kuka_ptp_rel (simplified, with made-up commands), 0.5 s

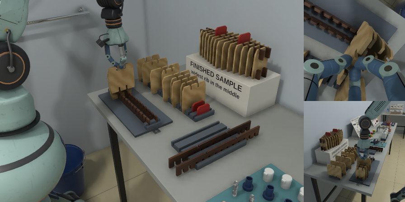R joints -9 15 118 -5 39 -62, 398 59 165, 0 -3 -100, 26 97 -3, 1, tips 0 -12 146, 5 4 145, -6 4 144. Torso joints 267. Base. Camera -194 -730 579, 59 62 -52, 70 -71 -5

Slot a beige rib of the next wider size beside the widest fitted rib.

PTP_REL {A1 0.03, A2 1.77, A3 1.10, A4 -0.37, A5 -3.38, A6 -0.06}
GRIP(14.7)
